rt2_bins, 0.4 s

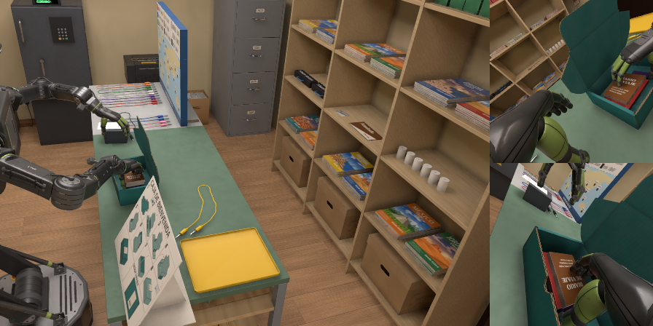R 501 -37 896, 15 20 -97, 56 79 25, 81, tips 15 -1 125, 21 94 126, 4 95 126, -13 95 122, -27 95 107. L 476 192 992, 13 -18 -98, -92 34 -18, 80, tips 15 1 124, 21 -94 126, 4 -94 125, -12 -95 122, -28 -96 107. Base. Camera 372 -1543 1899, 34 78 -52, 93 -36 7

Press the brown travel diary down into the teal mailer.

0 128 128 131 128 128 128 89 128 128 128 128 128 128 128 128 128 128 128 128 128 128 128 107 120 122 140 131 73 42 128 128 128 128 128 128 128 128 128 128 128 128 128 128 128 128 128 128
